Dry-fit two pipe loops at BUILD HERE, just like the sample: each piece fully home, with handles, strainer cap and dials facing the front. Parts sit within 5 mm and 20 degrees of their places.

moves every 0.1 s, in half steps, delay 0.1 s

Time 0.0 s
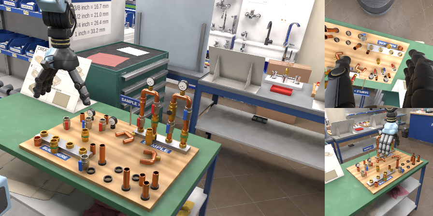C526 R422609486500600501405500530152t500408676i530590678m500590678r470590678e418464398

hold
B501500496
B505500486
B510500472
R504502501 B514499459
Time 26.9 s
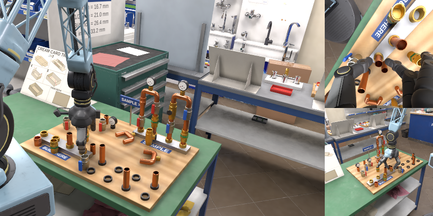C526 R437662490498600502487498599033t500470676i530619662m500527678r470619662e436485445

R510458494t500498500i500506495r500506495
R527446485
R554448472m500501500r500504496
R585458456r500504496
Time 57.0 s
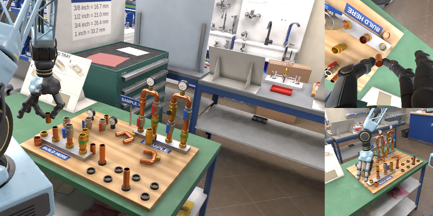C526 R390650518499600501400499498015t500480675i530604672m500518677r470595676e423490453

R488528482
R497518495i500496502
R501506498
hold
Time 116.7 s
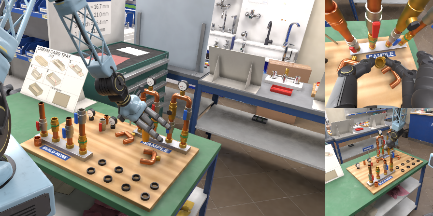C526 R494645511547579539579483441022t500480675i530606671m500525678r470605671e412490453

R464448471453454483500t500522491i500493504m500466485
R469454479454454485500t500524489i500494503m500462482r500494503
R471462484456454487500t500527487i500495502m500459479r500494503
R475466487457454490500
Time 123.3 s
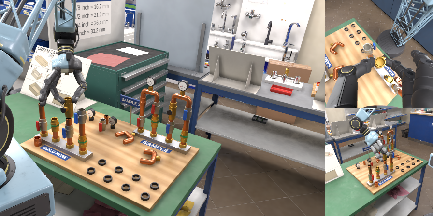C526 R422618499520577439406498467021t500480675i530595676m500525677r470595676e434494454

R498504501
R498506501
R500508500
R501508498
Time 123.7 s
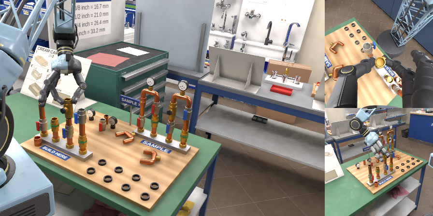C526 R421620499521577439406498466021t500480675i530595676m500525677r470595676e434494455

R501506498
R500506500
R500508500
R500510500
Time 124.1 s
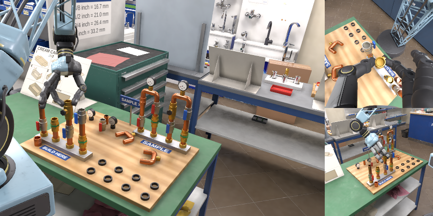C526 R421622499521577439406498466021t500480675i530595676m500525677r470595676e434495456

R500510500
R498508499
R498508499
R501506498
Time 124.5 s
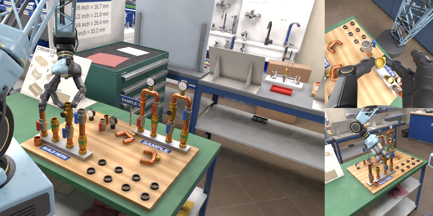C526 R421624499521577439406498466021t500480675i530595676m500525677r470595676e434497457

R501504498t500525488m500458478
R500502500
hold
hold
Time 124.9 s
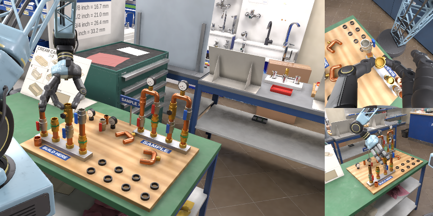C526 R421625499521577439406498466021t500480675i530595676m500524677r470595676e434497457

hold
R501502498t500513495m500477492
Rt500501500m500499500
Rt500499500m500501500
hold
Rt500499500
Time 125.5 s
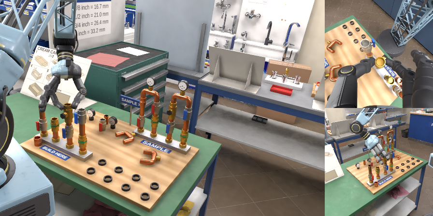C526 R421625499521577439406498466026t500478675i530595676m500527678r470595676e434497457

Rm500499500
Rt500495500i500502499m500504500r500502499
Rt500489500i500515492m500506500r500515492
Rt500488500i500517491m500507500r500520488
Rt500492500i500516490m500503500r500520487
Rt500497500i500515489m500499500r500516489
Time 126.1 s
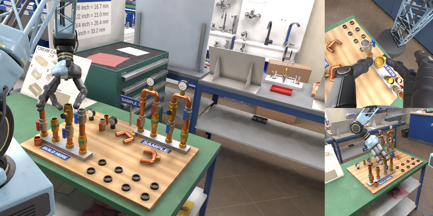C526 R421625499521577439406498466041t500468675i530609669m500533678r470610668e434497457

Ri500513490m500497500r500511492
Rt500501500i500509493r500507494
Ri500506496
Rr500501499
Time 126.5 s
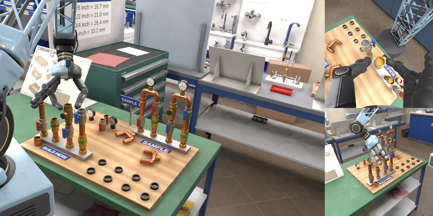C526 R421625499521577439406498466040t500467675i530622659m500531678r470623659e434497457

Rr500505496
R499492504t500498500m500501500r500505496
R496482513r500503497
R498478529502500501500t500501500m500499500
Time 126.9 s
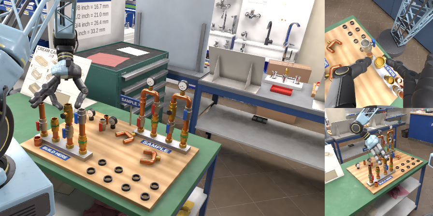C526 R421624500521577439406498466040t500467675i530625657m500531678r470625657e434497457

R506482543504500501500t500505499i500498502m500492498r500499501
R522498562511502505500t500502500i500500499m500498500r500502498
R540520580524504509500t500504499i500499501m500493498r500501499
R552536588540504513500t500499501i500501499m500503501r500503497
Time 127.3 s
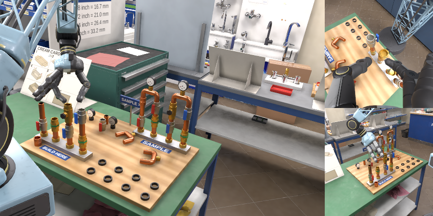C526 R423622511518581444406498467035t500469675i530623658m500527677r470622659e437500458

R553544586552506515500i500504497
R552546581558506516500i500503497
R551550577560506517500i500501499r500504496
R550552574560506517500
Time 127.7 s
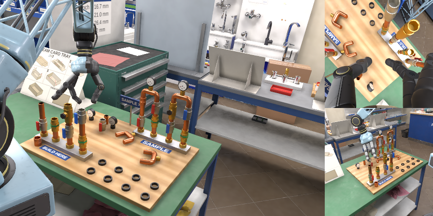C526 R434632531506597475404498470037t500468676i530625657m500529678r470622660e448498454

R546556571560506515500
R543558568558506514500
R538560565552506513500r500505496
R535562560543504510500
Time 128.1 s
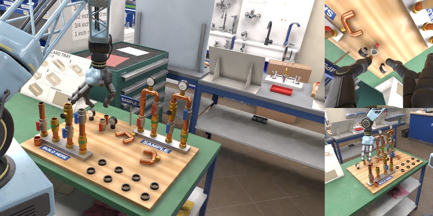C526 R443645547495599515403499475038t500468676i530625657m500529678r470622660e459500451

R524560548529502506500r500503497
R514552537518502503500
R508542523510500503500
R501530511
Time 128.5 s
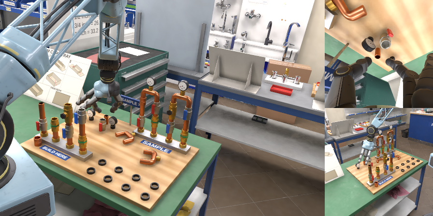C526 R448656557492594532403499477038t500468676i530625657m500529678r470625656e464509455

R501514504
hold
hold
hold
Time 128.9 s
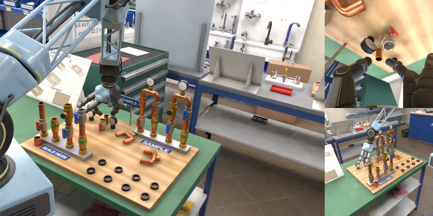C526 R448659558491594533403499476038t500468676i530625657m500529678r470625656e465511456

R501514504502500499500t500503500m500498500
R500526508t500503499m500497499r500499501
R497530510t500510497i500497503m500486496r500495504
R497524510t500502500i500500499m500498500r500500501
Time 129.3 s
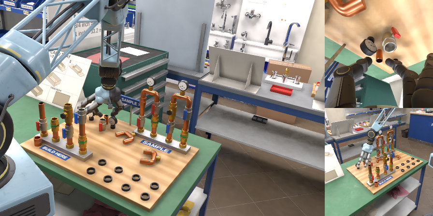C526 R448663560491594534403500476034t500470676i530625657m500527677r470625657e464514458

R499520504t500505499i500499501m500494499r500499501
R501512502t500510497i500496503m500487496r500494505
R501506502t500501501i500501499m500501502r500501499
Rt500497502
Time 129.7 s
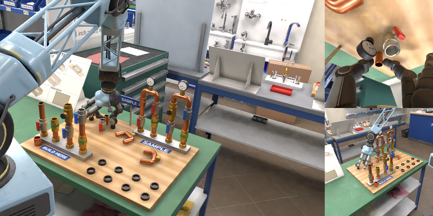C526 R448667561491594534403500476018t500477674i530622660m500518675r470620660e464516460

Rt500506499i500501500m500490497r500501499
Rt500520492i500493506m500470486r500494505
R501498498t500529487m500459477r500492506
R501496498500502500500i500492506m500463480r500492506
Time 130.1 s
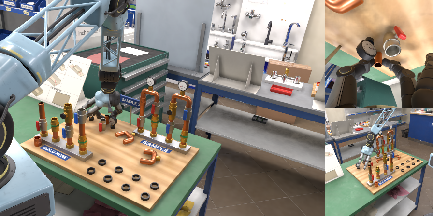C526 R448667561491594534403500476015t500478675i530620661m500517676r470620661e464516460

R500480494i500492506r500492506
R499458487500504500500i500492505r500492505
R494432477500512500500i500492505r500492505
R487420465500524500500i500492505m500462479r500492505
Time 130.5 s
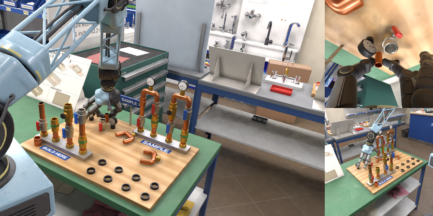C526 R448661559492594534402500479015t500479674i530610668m500517676r470610668e461509456

R476422460500538500500i500492505r500492505
R470432458498546499500i500492505r500492505e401420474
R466442457498550499500i500493504r500491504e399432474
R465452455498554499500e397442475
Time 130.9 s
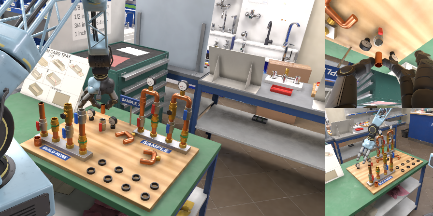C526 R443645551502594535400499508015t500479674i530601674m500517676r470600674e442491450

R461456454498554499500e401450476
R457462454499554498500e407458476
R457466454499554498500e415466476
R455468452498554499500e428472475
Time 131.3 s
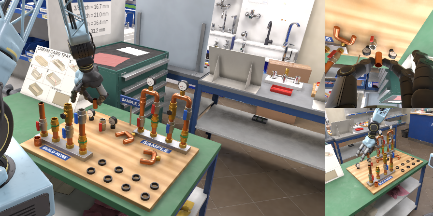C526 R435636540515594532411498546015t500479674i530598675m500517676r470595676e423481444

R450472450498554499500e436476478
R448476448498556499500e433480479
R443478444498560499500
R436480438498566499500
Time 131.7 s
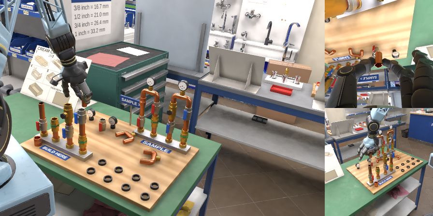C526 R425630529525594523437498578015t500479674i530598675m500517676r470595676e409476438

R431484435496566499500
R428490432496558499500
R435500436498544499500
R443508444498528499500
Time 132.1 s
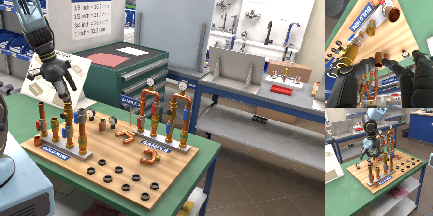C526 R410627515532594509477498597015t500479674i530598675m500517676r470595676e396474433

R459514461498514499500
R477522477
R491522489
hold
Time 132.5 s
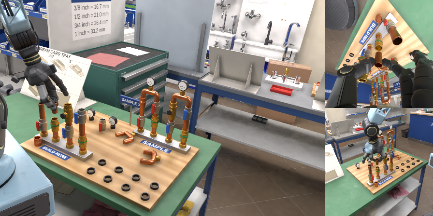C526 R403631507533594506487499599015t500479674i530598675m500517676r470595676e391475433

R498502499
hold
R500500500
R500502500
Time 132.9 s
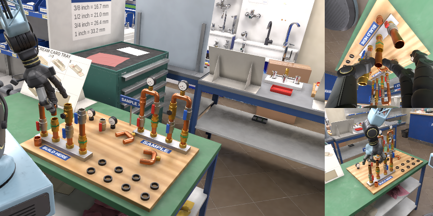C526 R403632507533594505487499599015t500479674i530598675m500517676r470595676e391475433

R500504500
R499508502499500502500
R499508502
R499508502499500502500
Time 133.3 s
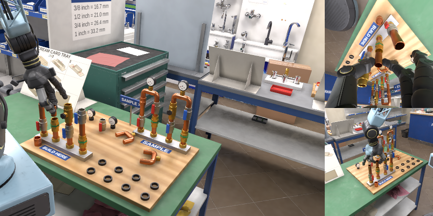C526 R403634507532595505487500599015t500479674i530598675m500517676r470595676e391476434

R498508499499500504500
R500508500
R502506501
R500506500
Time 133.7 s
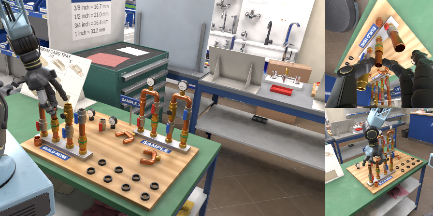C526 R403635507531595504487500599015t500479674i530598675m500517676r470595676e392477435

R500508500
R500510500
R501510498
R501510498
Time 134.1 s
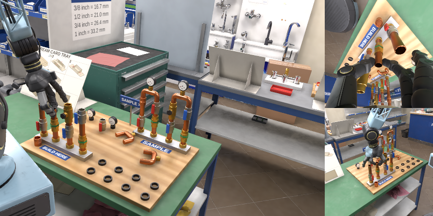C526 R402637507531595504487500599015t500479674i530598675m500517676r470595676e392478437

R500510500
R500510500
R500508500
R501506498
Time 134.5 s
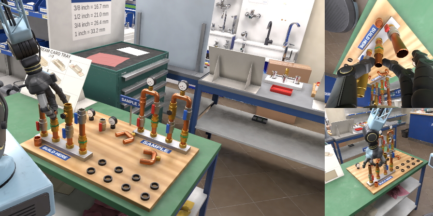C526 R402640507531595504487500599015t500479674i530598675m500517676r470595676e391479438

R500504500
R500504500
hold
hold
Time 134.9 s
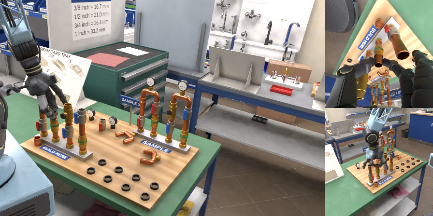C526 R402640507531595504487500599015t500479674i530598675m500517676r470595676e391480438

Rt500519492m500471486
Rt500507498m500489497
Rt500499500m500500501
Rm500500499
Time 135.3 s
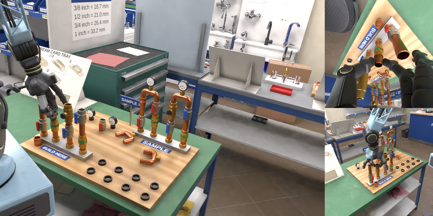C526 R402640507531595504487500599018t500477675i530598675m500518677r470595676e391480438

Rm500500499
Rt500500499m500500499
Rt500497500i500502499m500503500r500502499
Rt500496500m500503500
Rm500503500
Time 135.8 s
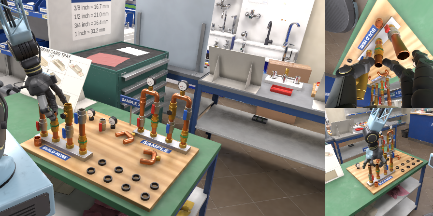C526 R402640507531595504487500599023t500475675i530599675m500521676r470596675e391480438

Ri500508496m500503500r500509496
R501496498t500498501i500515491m500504501r500518490
R496484499t500494501i500519487m500508501r500520488
R490468499t500491501i500514489m500510501r500517488
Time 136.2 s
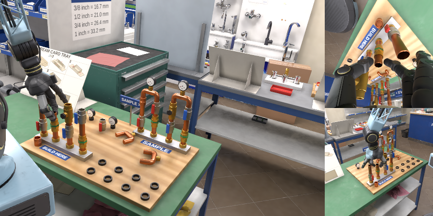C526 R402639507531595504487500599030t500472675i530612667m500526677r470611667e391479438

R486448498500504500500t500488501i500509492m500512501r500512491
R488428497500508500500t500487500i500507494m500512500
R497406495499520498500t500487500m500513500r500504496
R513394491499536498500t500487500i500504497m500512500r500502498
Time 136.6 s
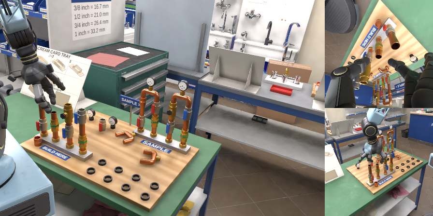C526 R400624507531595502494500600058t500459676i530623658m500540678r470623658e393472429

R543406489499552498500t500487500m500512500
R572430489497564497500t500487500m500512500
R586464489497570497500t500487500m500512500
R588488490497574495500t500487500m500512500
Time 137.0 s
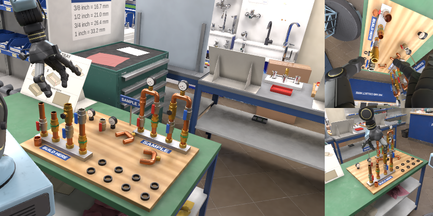C526 R413608504531594488537500593087t500444676i530625657m500554678r470625657e399468424

R588506490495576495500t500489500m500510500
R588514492495576496500m500507500
R586522491497574497500
R584524490497574497500
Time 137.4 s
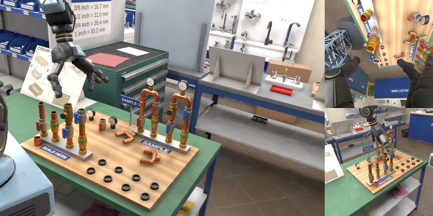C526 R431611502521593470582500558106t500434676i530625657m500564678r470625657e404473433

R584528490496574499500
R583532492496574499500
R583534492496574499500
R580536489496572501500
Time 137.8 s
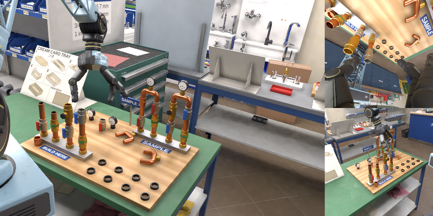C526 R449618500502592461600500505107t500434676i530625657m500564678r470625657e413481444

R580538489496572501500
R580540489496574501500
R579540491498574501500
R576542488498574501500
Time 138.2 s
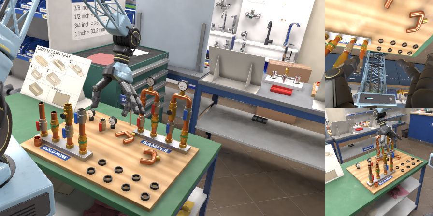C526 R465626498479590463587500451108t500434676i530625657m500564678r470625657e427490452

R576544488499574502500e565538520
R574546488499574504500
R574548488499574504500
R576550488499574502500
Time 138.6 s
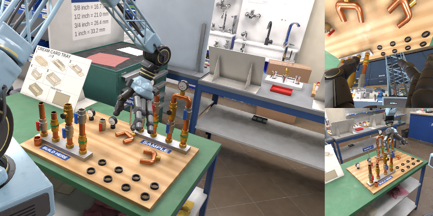C526 R481636497460589478548500412108t500434676i530625657m500564678r470625657e442498456

R579556487501572502500
R581562486501566502500
R583570486501556502500
R576572488502544501500
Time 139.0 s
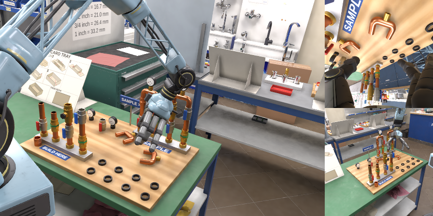C526 R499650495452588499500499400108t500434676i530625657m500564678r470625657e459507457

R558568492502528501500
R541560495502514501500
R519548499502506499500
R502536501
